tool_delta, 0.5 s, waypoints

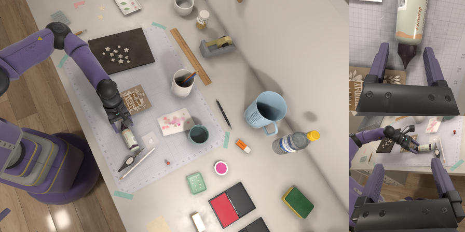R -264 552 -71, 57 26 78, 68 37 -63, 68. L -104 852 230, 24 86 -46, -88 -1 -48, 50. Camera 1627, 10 95 31, 99 -10 0

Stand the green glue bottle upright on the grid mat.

R500500501500500500500 L499500503500500500495
